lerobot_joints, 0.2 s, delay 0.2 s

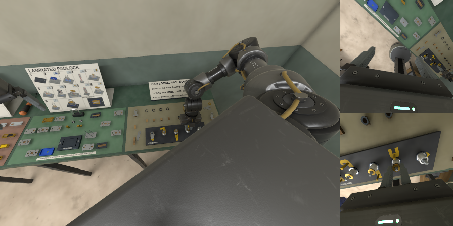R joints 71 53 -117 120 -57 -23 0, 307 -325 55, -11 6 -99, -49 -87 0, 20. L joints 124 25 -121 96 -72 29 158, 549 228 406, 0 0 -100, 0 -100 0, 110. Torso joints 917. Head -36 58. Camera 106 -41 746, 43 -31 -85, -58 -81 0
{"right_j1.pos": 70.6, "right_j2.pos": 53.0, "right_j3.pos": -116.6, "right_j4.pos": 120.2, "right_j5.pos": -56.8, "right_j6.pos": -23.2, "right_j7.pos": -0.1, "right_grip.pos": 18, "left_j1.pos": 123.7, "left_j2.pos": 24.7, "left_j3.pos": -120.8, "left_j4.pos": 96.1, "left_j5.pos": -71.5, "left_j6.pos": 28.6, "left_j7.pos": 157.7, "left_grip.pos": 100, "t1.pos": 916.8, "pan.pos": -35.7, "tilt.pos": 57.7}

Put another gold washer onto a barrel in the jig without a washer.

{"right_j1.pos": 69.6, "right_j2.pos": 52.7, "right_j3.pos": -116.6, "right_j4.pos": 119.2, "right_j5.pos": -56.0, "right_j6.pos": -23.5, "right_j7.pos": -1.0, "right_grip.pos": 11, "left_j1.pos": 123.7, "left_j2.pos": 24.7, "left_j3.pos": -120.8, "left_j4.pos": 96.1, "left_j5.pos": -71.5, "left_j6.pos": 28.6, "left_j7.pos": 157.7, "left_grip.pos": 100, "t1.pos": 916.8, "pan.pos": -35.6, "tilt.pos": 57.7}
